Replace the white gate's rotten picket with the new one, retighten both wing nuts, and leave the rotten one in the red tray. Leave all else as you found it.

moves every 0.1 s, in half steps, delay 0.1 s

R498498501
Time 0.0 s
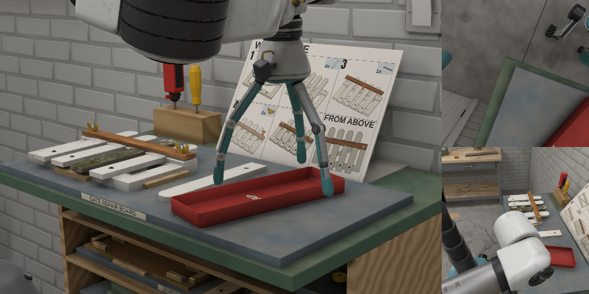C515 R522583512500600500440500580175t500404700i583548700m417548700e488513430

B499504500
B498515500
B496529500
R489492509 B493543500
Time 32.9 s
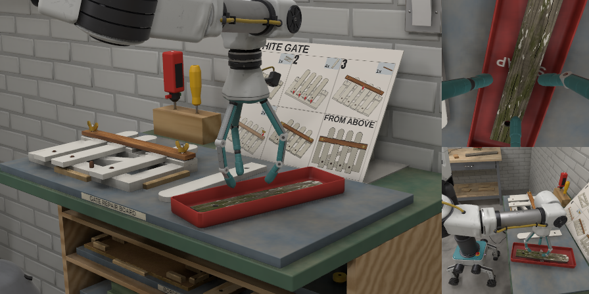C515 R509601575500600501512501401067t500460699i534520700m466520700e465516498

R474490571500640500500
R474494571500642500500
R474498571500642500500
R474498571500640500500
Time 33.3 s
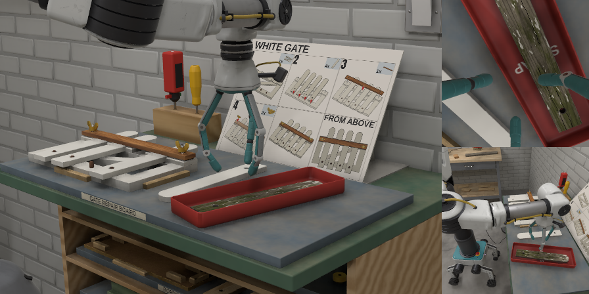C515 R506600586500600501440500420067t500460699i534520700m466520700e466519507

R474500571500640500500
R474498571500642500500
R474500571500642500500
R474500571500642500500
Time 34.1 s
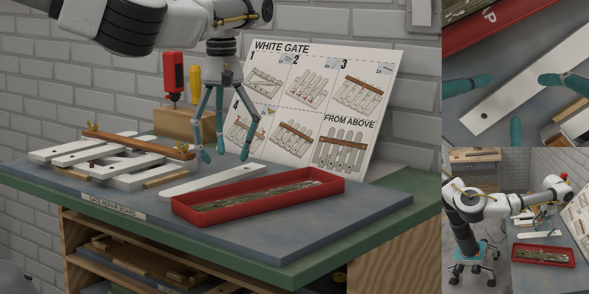C515 R499602609500600500415500553067t500460699i534520700m466520700e464524527

R486516533501550498500
R491506514500524500500
hold
hold
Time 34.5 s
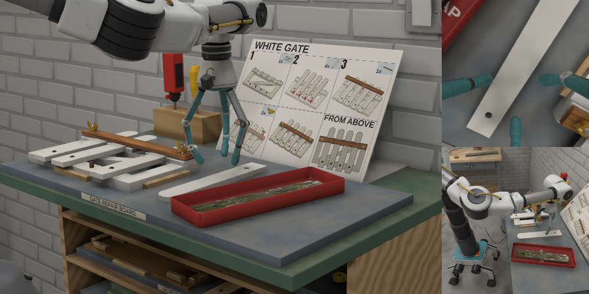C515 R497604613500600500429500570067t500460699i534520700m466520700e462526531

hold
hold
R498516499t500495500i505502500m495503500
R498532499
R498546499t500496500
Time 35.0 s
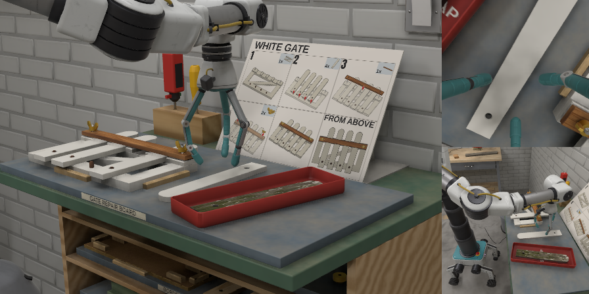C515 R497606613500600500429500570075t500456699i538522700m462522700e462527531

R498546499i502501500
R498534499
R499522498
hold
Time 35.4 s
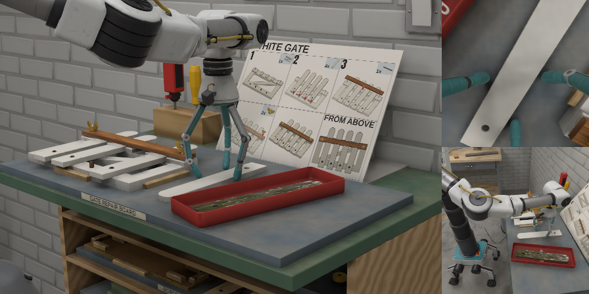C515 R498612613500600500429499570077t500455699i539523700m461523700e461529532

hold
hold
hold
Rt500514500i490494500m510494500
Rt500515500
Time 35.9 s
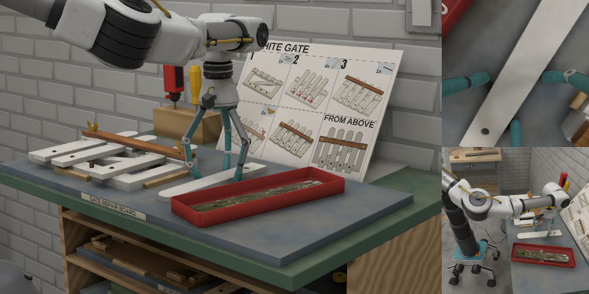C515 R498613613500600500429499570077t500456699i539522700m461523700e461529532

Rt500512500
Rt500511499i494495499m505496499
Rt500516498i492493499m507493499
Rt500518497i490490498m508490498
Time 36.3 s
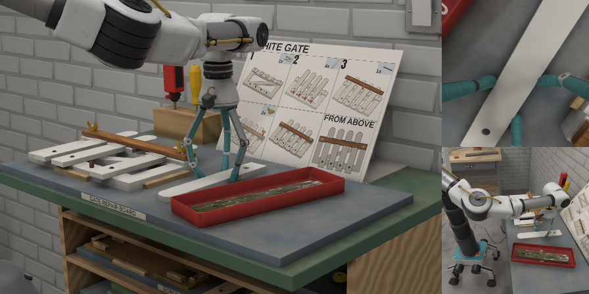C515 R498613613500600500429500570058t500467700i530520700m469520700e461529531

Rt500519496i489486498m509487497
Rt500521495i490483497m510483496
Ri490480497m511480496
hold
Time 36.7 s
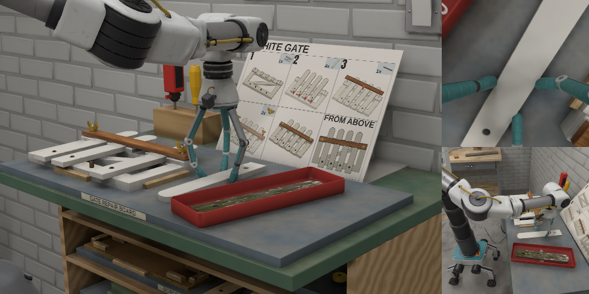C515 R498613613500600500429500570053t500466700i526518700m473518699e461529532

hold
R496478501
R494456500501498498500
R491422501501492498500
R483402501500484500500
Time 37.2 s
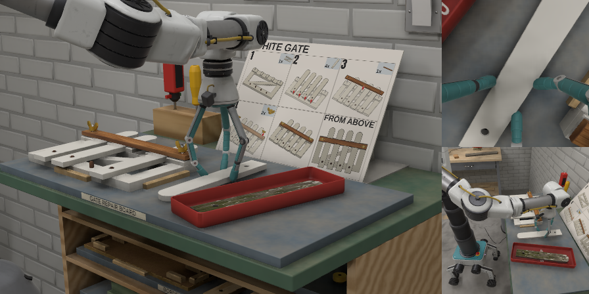C515 R497610613500600500428500570052t500465701i526517700m474517699e462527530

R466394502498464499500
R447404503498440501500
R432428504498420501500
R424452504497410503500
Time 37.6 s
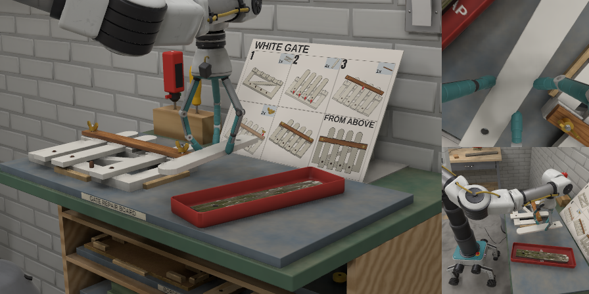C515 R492594613500600500415500553052t500465701i526517700m474517699e464522528

R420474503499406504500
R417486504499404504500
R417494504499404504500
R417496506499402504500
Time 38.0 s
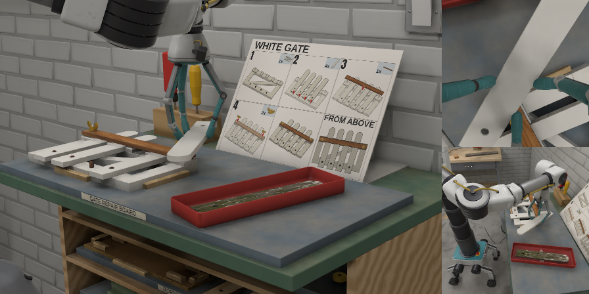C515 R480590614499600499400499505052t500465701i526517700m474517699e465521526

R417498506499402504500
R417498506499402504500
R417498504501404504500
R417496504501404504500
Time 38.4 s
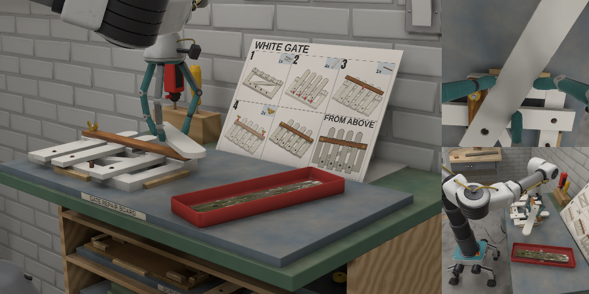C515 R468590615498600498412498453052t500465701i526517700m474517699e465521527

R417498504501404504500
R417496506501404504500
R417498506501404504500
R419496506500404506500
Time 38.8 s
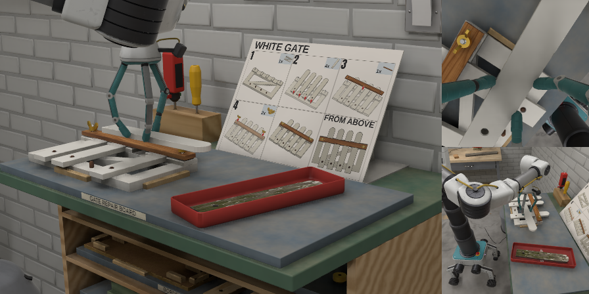C515 R455590615497600498447496415052t500465701i526517700m474517699e465521529

R419498504500404506500
R419496504500402506500
R417498504503402505500
R417498504502404507500
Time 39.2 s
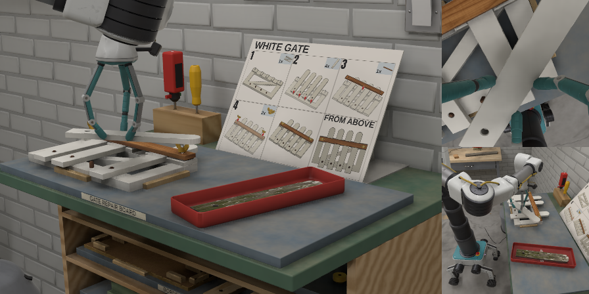C515 R442590616496600496498496400052t500465701i526517700m474517699e464520533

R417502504502404507500
R419504504501406509500
R425516506498410512500
R436524505495422515500
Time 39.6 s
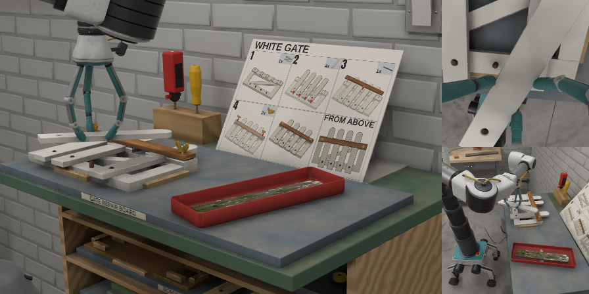C515 R430591617495600495548498412052t500465701i526517700m474517699e463520538

R455522505496446513500
hold
R487504500499488504500
hold
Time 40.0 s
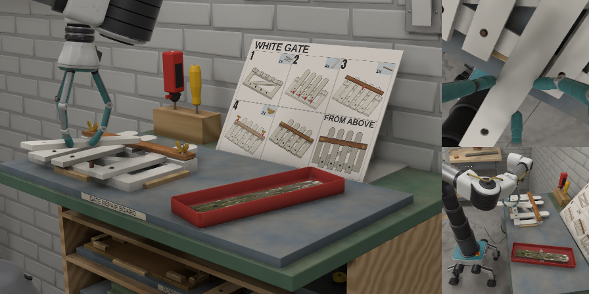C515 R423594617490599490571500430052t500465701i526517700m474517699e462522541

hold
hold
R503514503502500501500
R507528504
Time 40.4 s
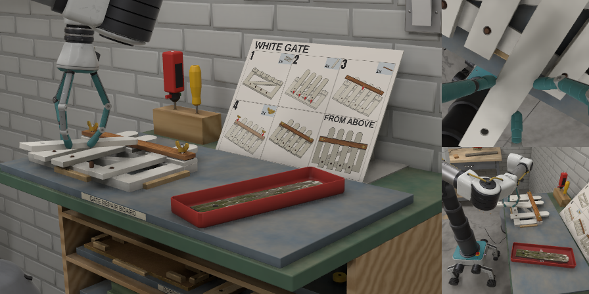C515 R423595617490599490572500431052t500465701i526517700m474517699e462522541

R509536505501502502500
R505536504
R503528503
R499522504
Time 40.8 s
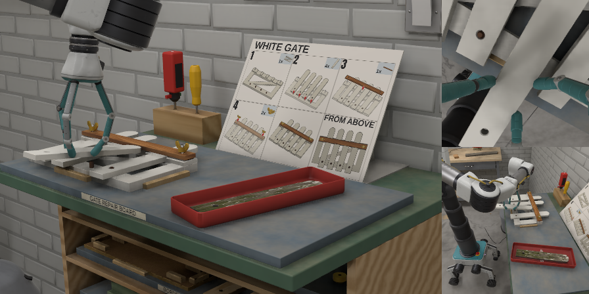C515 R424601618489599490572501430052t500465701i526517700m474517699e461525540

R499512504
hold
R503502505501500498500
R507500511
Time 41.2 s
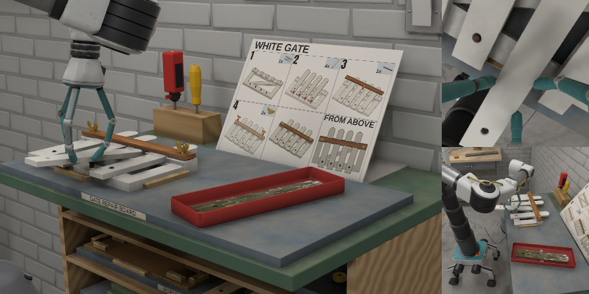C515 R424602618489599491572502430052t500465701i526517700m474517699e460525541

hold
R504498507
hold
hold
